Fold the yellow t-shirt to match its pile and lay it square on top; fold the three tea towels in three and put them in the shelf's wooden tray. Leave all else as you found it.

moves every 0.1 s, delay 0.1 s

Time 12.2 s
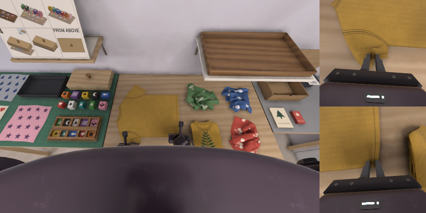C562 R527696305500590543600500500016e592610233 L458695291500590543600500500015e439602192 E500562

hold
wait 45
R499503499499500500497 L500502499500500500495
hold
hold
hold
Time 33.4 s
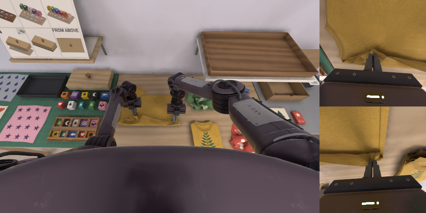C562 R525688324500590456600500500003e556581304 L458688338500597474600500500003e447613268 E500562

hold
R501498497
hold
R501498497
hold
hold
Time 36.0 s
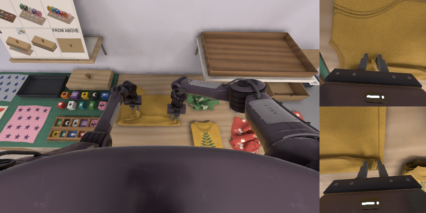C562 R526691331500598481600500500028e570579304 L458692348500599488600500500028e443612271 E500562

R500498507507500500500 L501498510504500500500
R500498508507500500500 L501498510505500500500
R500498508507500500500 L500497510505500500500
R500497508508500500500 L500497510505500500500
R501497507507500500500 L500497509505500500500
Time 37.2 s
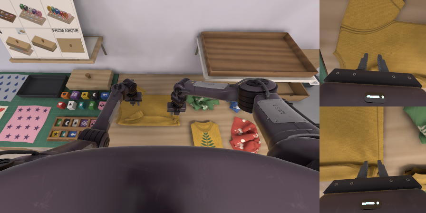C562 R526690338500600500600500500028e576578303 L458691357500600500600500500028e440611273 E500562

R500500500
hold
hold
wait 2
Re501513493
Re504522486
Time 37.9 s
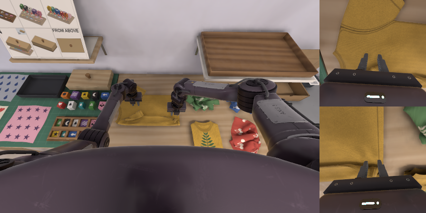C562 R526690338500600500600500500028e576578303 L458691357500600500600500500028e440611273 E500562

R501500498e503523484
Re501521485
Re499521484
Re497520484
Re496519484
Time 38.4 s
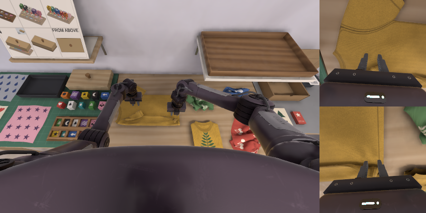C562 R526690338500600500600500500028e578590294 L458690357500600500600500500028e440611273 E500562

Re495519484
Re493519483
Re491518483
Re490516483
Re489516483
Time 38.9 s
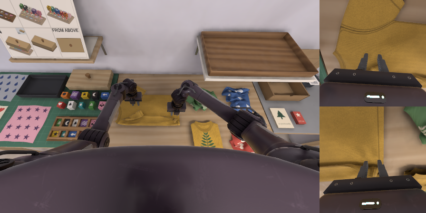C562 R526690338500600500600500500028e576600285 L458690357500600500600500500028e440611273 E500562

R500499500e488515482
Re487514482
R500499499501500500500e487513483
Re483517477
Re484513480
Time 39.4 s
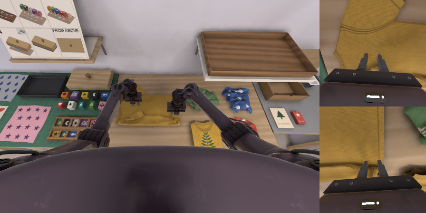C562 R525690339500600500600500500028e570609275 L458691357500600500600500500028e440611273 E500562

Re486509484
Re488507486
hold
hold
R501499500
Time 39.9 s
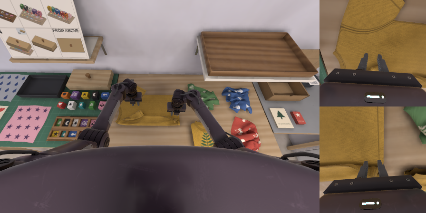C562 R526690338500600500600500500028e564614266 L458691357500600500600500500028e440611273 E500562

hold
hold
R500495498501500500500 L501494496502500500500
R501491498503500500496 L503489493503500500495
R502490496504500500500 L504486489504500500500
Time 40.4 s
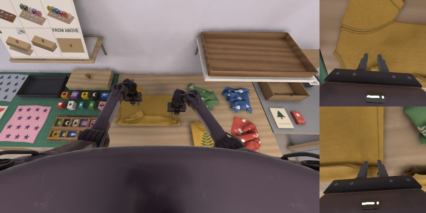C562 R526689338500600501600500500028e564614265 L458690356500600501600500500028e440611272 E500562

R502490494504500500494 L506486487505500500491
R502492494505500500500 L508490485505500500500
R502495492505500500500 L509494483504500500500
R502498489504500500500 L511498480503500500500
R502500486503500500500 L513499477503500500497
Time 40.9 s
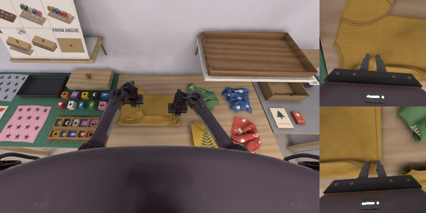C562 R527685336500600509600500500022e569616259 L462684350500600509600500500019e439616260 E500562

R502500483503500500500 L516500474503500500500
R502499480503500500497 L517500473503500500500
R502500478503500500500 L517500473503500500500
R502501479 L518500474503500500500
R502501481502500500500 L516501476502500500500
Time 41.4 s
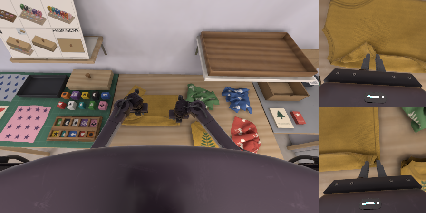C562 R528685327500599515600500500019e577616250 L470684336500599515600500500016e435618247 E500562

R501500484 L513501480501500499497
R501500489501500500500 L507500488
R500500496
L500500499
hold
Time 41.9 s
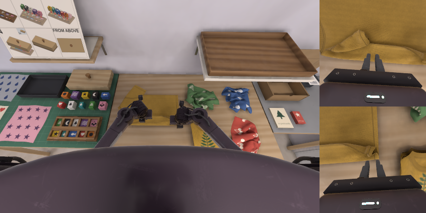C562 R528686320500598518600500500019e583614246 L476684328501599517600499500013e431618242 E500562

hold
hold
R500503499499500500497 L497503498
R499507499498500500500 L494508498499500500500
R498509500497500500500 L491511498497500501500
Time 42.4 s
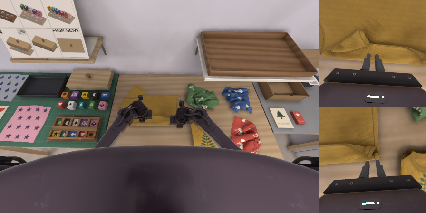C562 R528686320500599517600500500019e582615246 L475685328501599517600499500013e431618242 E500562

R498510500497500500500 L491512498496500500500
R500509500497500500497 L490511499496500500500
R500508500496500500496 L490510499497500500500
R500506502496500500500 L489506501497500500500
R500504504496500500500 L489503504496500500500
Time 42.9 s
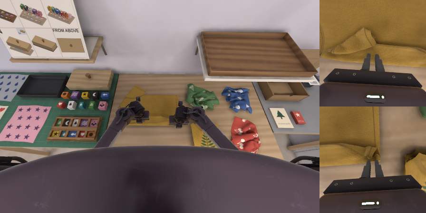C562 R528692321500599510600500500012e578616248 L470692328500599510600500500013e433618243 E500562

R500503507496500500500 L490502510495500500500
R501502512496500500500 L491502515496500500500
R502501514496500500500 L491501518496500500500
R501500514496500500500 L490500519496500501500
R501500512 L490499519
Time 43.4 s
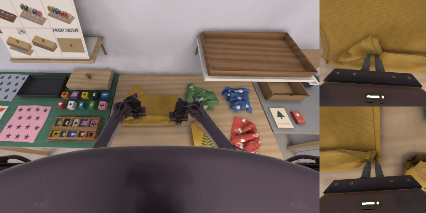C562 R528694326500600502600500500012e571617254 L465693334501600502600499500013e438618250 E500562

R502500511 L490499517499500500500
R502499510500500500500 L490499515e497495521
R502499510 L491499515
R502499510 L490500515
R502500508 L492500513
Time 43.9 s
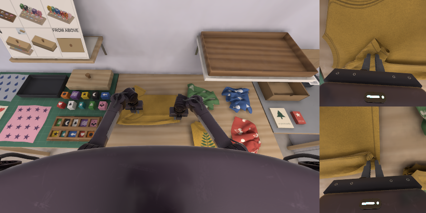C562 R529693333500600500600500500012e567615261 L459693344500600500600500500013e439616261 E500562

R502499507 L493499511
R502499505 L494498509
R501499503 L497499504
hold
hold
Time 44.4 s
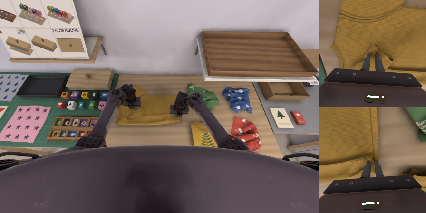C562 R530694336500600500600500500012e567614263 L456693350500600500600500500013e438614267 E500562

L500499499
hold
hold
R500499495 L496499500
R500499492 L492500501
R501500490 L491500501
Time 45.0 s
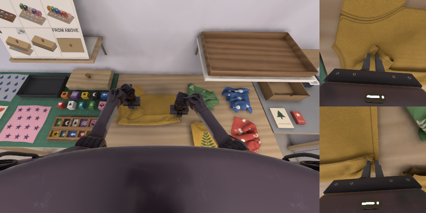C562 R530694335500600500600500500012e567615263 L455693350500600500600500500013e438613267 E500562

R501500490 L492499501
R501499490 L492499502
R500499491 L492499502
R500500490 L492499501
R501499491 L493499501
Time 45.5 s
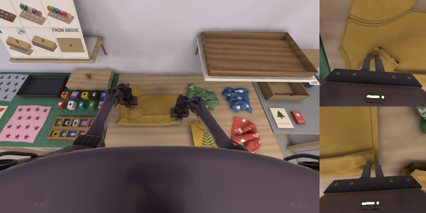C562 R530694330500600500600500500012e568616259 L450694351500600500600500500013e436613268 E500562

R501500490 L494499501
R500500490 L495499501
R500500490 L496497501
R501499491e503499498 L496494501
R501499491 L496492501
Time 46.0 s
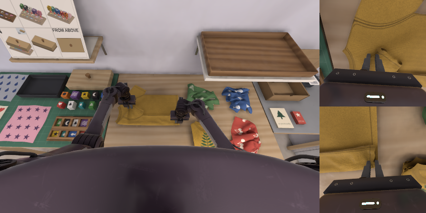C562 R530694325500600500600500500012e570617254 L447693353500600500600500500013e435612269 E500562

R501500491 L496491501
R500500494
hold
L500499499
R500499499
L500499499500500500503
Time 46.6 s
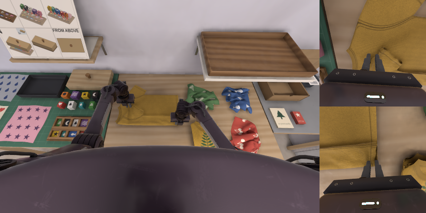C562 R531694323500600500600500500012e571617252 L446691353500600500600500500013e435612269 E500562

R500496499500502500500 L501497499500497500500
R500493499500505500503 L501494500501494500500
R500490499500506500500 L501492501500493500500
R501489499500507500500 L501492501500492500500
R501490500500508500500 L502492502500490500500
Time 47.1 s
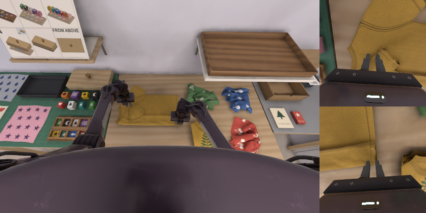C562 R530691323500600500600500493015e569617251 L446688354500600500600500508016e436612269 E500562

R501491501500508500500 L502493502500489500504
R500493501500509500500 L502493503500489500500
R500495501500511500500 L502496503500488500500
R501497502500514500500 L502498503500486500500
R501499503500516500503 L502498503500485500500
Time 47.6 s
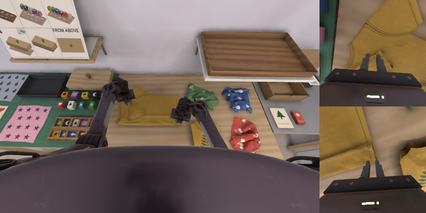C562 R531687324500600500597500474015e564618248 L447686356501600500595499530020e439613269 E500562

R501499504500517500500 L502498504501484501500
R501499506501517500500 L503499504501483501500
R500499508501517499500 L503499504500483500500
R501499509500518499500 L503498505500483500500
R501499511500518500500 L502498505500482500500
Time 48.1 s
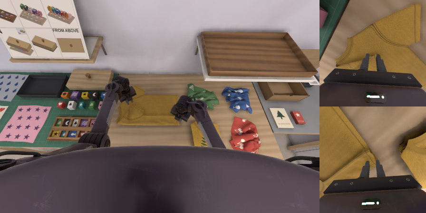C562 R531687328500600500583500444018e562619248 L448685359500600500581500559020e441612271 E500562

R501499512500518500500 L503499505500482500500
R500499513500518500500 L503499505500483500500
R500498515501518500500 L503499505501483500503
R501499516501518500503 L503499505501483500500
R501499517500518500500 L503499505500484500500
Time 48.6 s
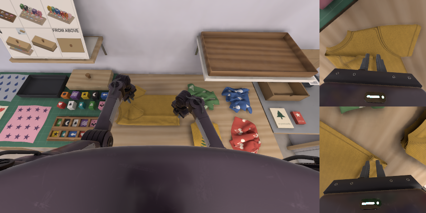C562 R531687336500600500559500419018e559618252 L450685362500600500557500582020e444611273 E500562

R501499517500517500500 L503499505500484500500
R501499518501516500500 L503499505500484500500
R501499518501516500500 L503498505500485500500
R500498518500515500500 L503498504500485500500
R500498518500514500500 L503499504500486500500
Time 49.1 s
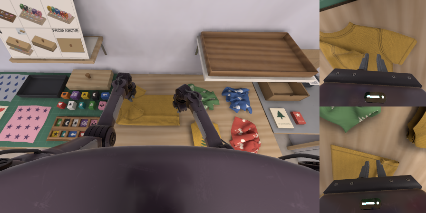C562 R532687346500600500530500405021e557616260 L451685366500600500529500596023e446609276 E500562

R501499518501513500500 L503499504500487501500
R501499516501512500500 L502499504500488501500
R501499515500512500500 L502498504501489500500
R501499514500510500500 L502499503501490500500
R500499511501508500500 L502499502500492500500
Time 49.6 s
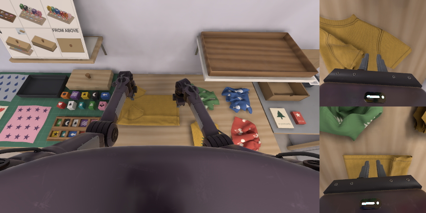C562 R532687356500600500506500400021e554613269 L452685368500600500506500600023e449607280 E500562

R500499506501505500500 L501499501500496500500
hold
R500498499500500500500
hold
L500498498
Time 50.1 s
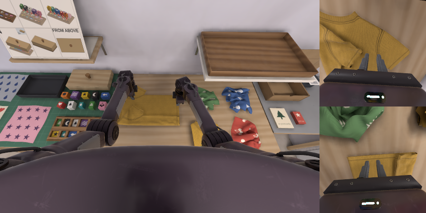C562 R532687358500600500500500400021e553611272 L453685369500600500500500600023e449606281 E500562

hold
Re502503505 Le498503502
Re502507504 Le498508501
Re500511502 Le499511501
Re498513501 Le499513501
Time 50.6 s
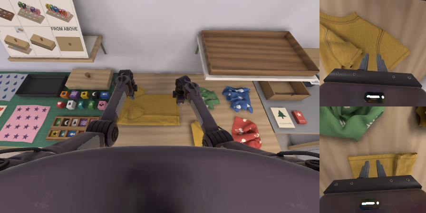C562 R532684358500600500500500400021e554611272 L453683369500600500501500600023e449606280 E500562

Re497516500 Le499516501
Re497517500 L500498499e499517501
Re497518501 Le499518501
Re497519502 Le499519501
Re496519502 Le499519502
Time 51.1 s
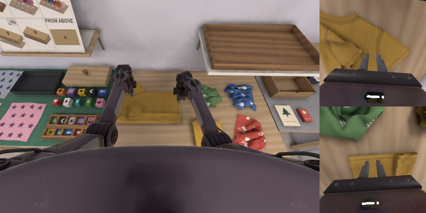C562 R532675358500600500500500400021e553611270 L453673369500600500501500600023e448606279 E500562

Re496519502 Le499518503
Re496518503 Le499518503
Re496518503 Le499518503
Re496518504 Le499518504
Re496516504 Le499515504
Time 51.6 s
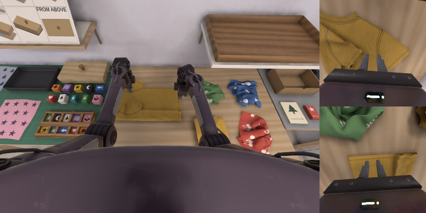C562 R532664358500600500500500400021e551611270 L453662369500600500501500600023e447607278 E500562

Re497512504 L500500499e500512504
Re498509504 Le500508504
R500500499e499507504 Le500506504
R500500499e499504504
hold
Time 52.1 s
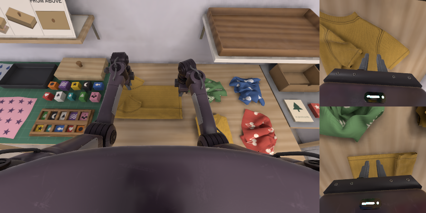C562 R532657358500600500500500400021e549612270 L453655369500600500501500600023e447607278 E500562

hold
hold
hold
B503500500
B511500500
B522500500
